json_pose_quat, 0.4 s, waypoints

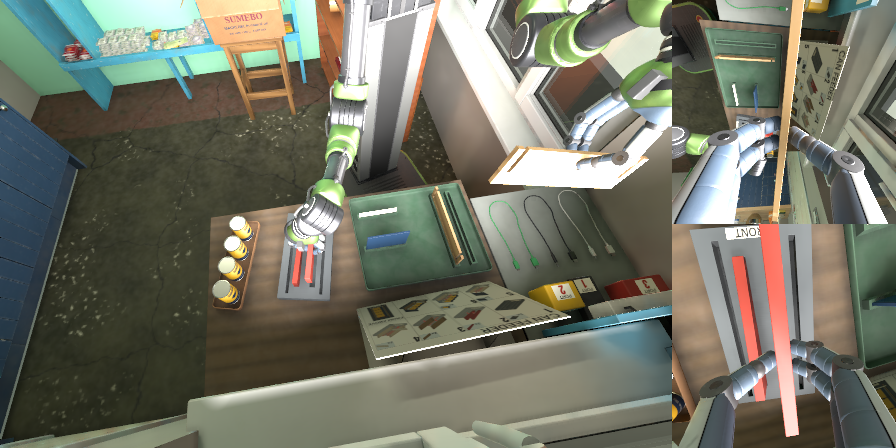R 479 -556 913, 0 9 -100, 44 90 8, 11, tips 0 -15 145, 12 13 147, -12 13 147. L 693 -130 1348, 2 -28 -96, 96 -26 10, 3, tips 0 11 145, 12 -9 146, -12 -9 146. Base. Camera 825 -587 1734, -42 14 -90, 39 92 -4
{"right": {"position": [0.479, -0.556, 0.913], "rotation": [0.012, -0.224, -0.974, -0.042], "gripper": 0.011, "thumb": [0.000, -0.015, 0.145], "index": [0.012, 0.013, 0.147], "middle": [-0.012, 0.013, 0.147]}, "left": {"position": [0.693, -0.130, 1.348], "rotation": [0.121, 0.790, 0.596, -0.079], "gripper": 0.003, "thumb": [0.000, 0.011, 0.145], "index": [0.012, -0.009, 0.146], "middle": [-0.012, -0.009, 0.146]}, "base": [0.000, 0.000, 0.000]}

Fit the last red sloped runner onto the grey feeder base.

{"right": {"position": [0.482, -0.555, 0.881], "rotation": [0.006, -0.223, -0.974, -0.044], "gripper": 0.000, "thumb": [0.000, -0.001, 0.139], "index": [0.012, 0.002, 0.142], "middle": [-0.012, 0.002, 0.142]}, "left": {"position": [0.693, -0.129, 1.348], "rotation": [0.119, 0.788, 0.599, -0.080], "gripper": 0.000, "thumb": [0.000, 0.000, 0.140], "index": [0.012, 0.001, 0.141], "middle": [-0.012, 0.001, 0.141]}, "base": [0.000, -0.001, 0.000]}
